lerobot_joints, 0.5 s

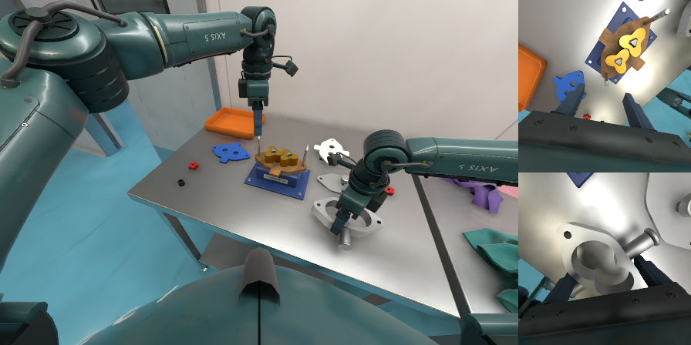R joints 99 59 -107 128 -93 82 24, 351 -225 42, 0 -3 -100, 70 -71 2, 98. L joints 110 1 -105 52 -66 92 -39, 556 5 192, 0 0 -100, -100 -4 0, 68. Torso joints 367. Base. Head 0 45. Camera 112 0 437, 71 0 -70, 0 -100 0
{"right_j1.pos": 99.2, "right_j2.pos": 59.1, "right_j3.pos": -107.2, "right_j4.pos": 128.1, "right_j5.pos": -92.6, "right_j6.pos": 81.6, "right_j7.pos": 23.8, "right_grip.pos": 89, "left_j1.pos": 110.0, "left_j2.pos": 1.3, "left_j3.pos": -104.7, "left_j4.pos": 51.9, "left_j5.pos": -65.7, "left_j6.pos": 91.9, "left_j7.pos": -39.1, "left_grip.pos": 62, "t1.pos": 366.5, "forward.pos": 0.0, "left.pos": 0.0, "turn_left.pos": 0.0, "pan.pos": 0.0, "tilt.pos": 44.7}

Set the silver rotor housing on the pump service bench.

{"right_j1.pos": 100.4, "right_j2.pos": 58.9, "right_j3.pos": -108.3, "right_j4.pos": 128.2, "right_j5.pos": -92.2, "right_j6.pos": 81.1, "right_j7.pos": 23.9, "right_grip.pos": 80, "left_j1.pos": 109.3, "left_j2.pos": -2.9, "left_j3.pos": -102.2, "left_j4.pos": 51.4, "left_j5.pos": -66.8, "left_j6.pos": 92.1, "left_j7.pos": -54.7, "left_grip.pos": 62, "t1.pos": 365.7, "forward.pos": 0.0, "left.pos": 0.0, "turn_left.pos": 0.0, "pan.pos": 0.0, "tilt.pos": 44.7}
